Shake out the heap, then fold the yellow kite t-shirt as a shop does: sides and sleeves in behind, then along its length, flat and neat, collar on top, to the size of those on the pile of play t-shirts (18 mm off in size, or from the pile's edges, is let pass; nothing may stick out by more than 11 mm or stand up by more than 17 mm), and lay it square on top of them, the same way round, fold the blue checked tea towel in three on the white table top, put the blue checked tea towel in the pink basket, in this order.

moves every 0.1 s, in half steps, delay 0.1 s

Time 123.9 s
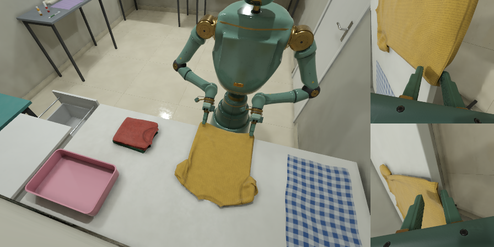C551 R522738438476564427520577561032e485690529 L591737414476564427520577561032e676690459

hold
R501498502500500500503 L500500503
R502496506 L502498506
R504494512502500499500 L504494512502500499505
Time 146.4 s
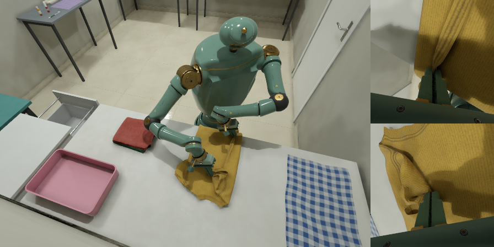C551 R527737352541586469417550527002e449702414 L568737415550586494418550527003e610670417

hold
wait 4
R498498504 L497500502504506505500
R496498505499500498514 L492500503506512511514
R496498505499500498509 L494500505503508508508
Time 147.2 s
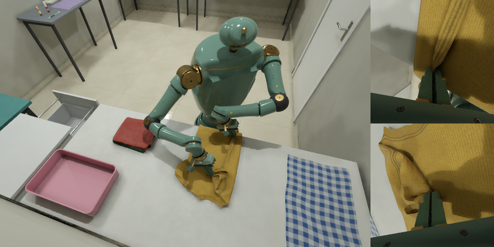C551 R527737352542585468418550527002e449702415 L567737415547588494417546532006e612671417

R497500502500500500520 L497498502501502502516
L497498502
R497498502500500500521 L496498501501502502500
R494496505 L492498503506508508500
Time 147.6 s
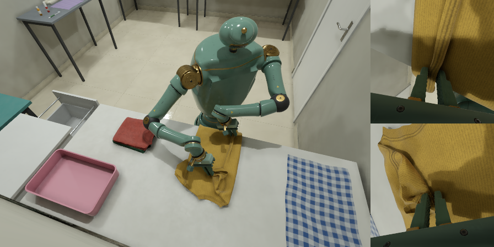C551 R526737353542585468418550527023e448702415 L566736416545589494417545533022e612671417

R486496505 L485500506512516513500e518532507
R480496507 L478500507516520515500
R479496508 L475500506516522515500
R479494508 L476498505515522516500
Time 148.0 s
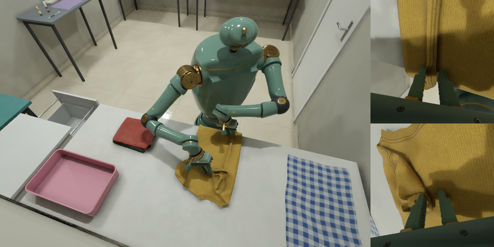C551 R522736354542585468418550527023e444699417 L562736417535594498419531549022e615678419

R480494507501500502506 L484496505515522516506
R483492508504500505500 L488492501510526517500
R485488506507498510504 L495490496506528515504e520530513
R486482505508498511500 L496484495504530515500
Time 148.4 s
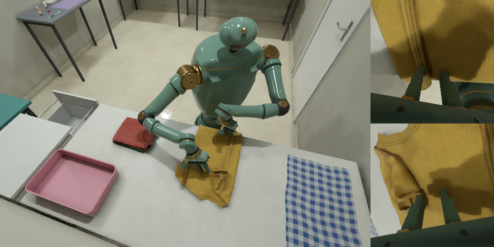C551 R518734355538588472415545528033e442695417 L559734416522598500428516568032e619684421

R486476505510498513504 L498478494504532515504
R485470504508498514500 L500472493504532515500
R488466504507498512504 L501468492502532513504
R488460504508498511500 L504464492504532515500e527490500
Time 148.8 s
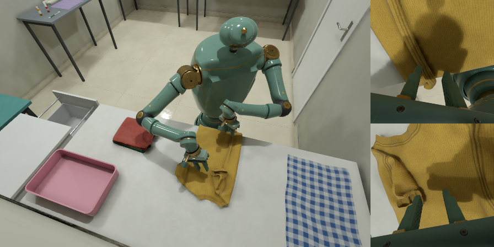C551 R515728356531592476412537529041e441689412 L559729415512599499443508582040e623687423

R490456503510498513504 L507460490504532515505e530480497
R491452502510498513500 L510456487504530515500
R493452500508498511500 L512456489502528513500
R496470501505498506500 L508472494503518508500
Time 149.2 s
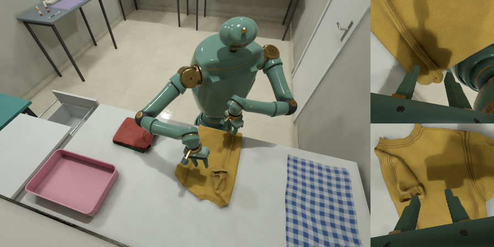C551 R514718356523596483409527530045e443683405 L561720412501600499463501593045e630684423

hold
L500498500500500500500
hold
hold
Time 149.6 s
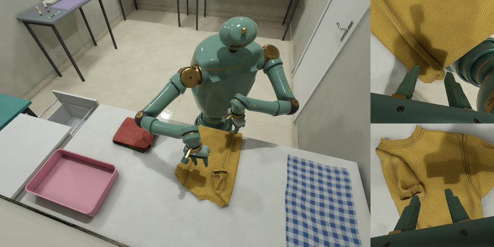C551 R513717356522596484408526530045e443683404 L561719412500600500466500594045e630683423

hold
R524506489504500505500 L512508499501516494500
R552510479507500510500 L525516497500530490500
R563510474507498510500 L530520493500534490500e511496502
R555508477506498511500 L526518495500534490500
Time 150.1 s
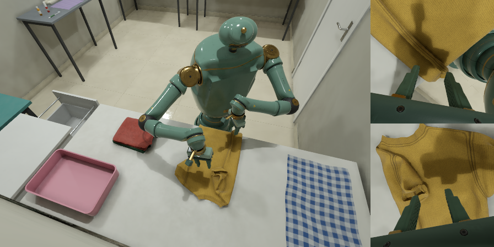C551 R520719353518598487407521531045e454687396 L565721411504600500480501598045e632683423

R549508481506500511500 L520518497500536487500
R546508481506500511500 L519518499500536487500e504494499
R541508482506500508500 L518520497500534490500e504496499
R536506485506500508500 L518520497500534490500e503498500
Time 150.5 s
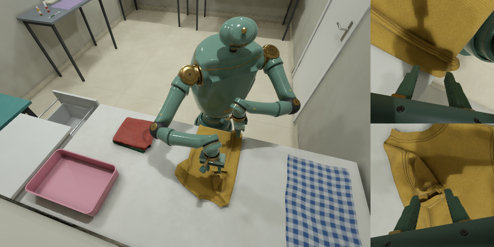C551 R531721349510599493406512531045e468687388 L569725410513599498507502600045e633683423

R527504490507500510500 L512522499500534487500e497500500
R521502492506500511500 L507522500500532490500e494504499
R514504495504498509500 L503524500501520494500e498508501
R509502498506500508500 L503528500e500508503
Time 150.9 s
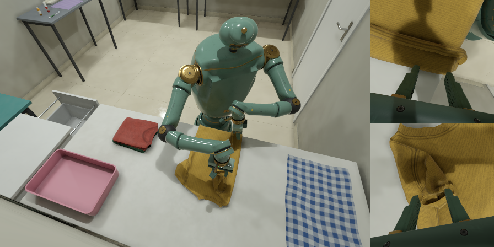C551 R536722346503600498405504531045e476686383 L571730410519598494530500595045e632684423

R503498500504500505500 L500530500
R501498502 L498532501
L498524501
L501518502
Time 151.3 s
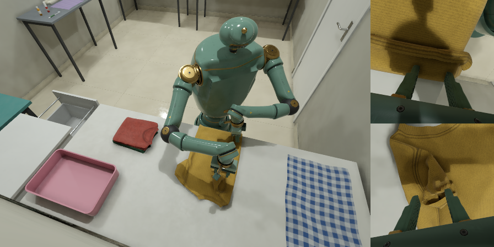C551 R537722346500600500405500531045e477685383 L571737410520598494531499595045e632688425

L497510502
L491502504
L480500507
L473502510
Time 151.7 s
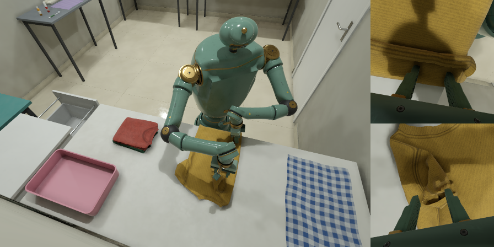C551 R537722346500600500405500531045e477685383 L570739410520598494531500595045e630689425

L468502511
L465500513
L462502513500500500500
L462502513
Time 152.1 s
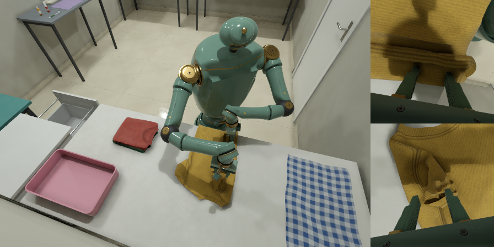C551 R537722346500600500405500531045e477685383 L563739412520598494531500595045e624688423

L465500513e467506499
L471502511
L477502509
L485500506
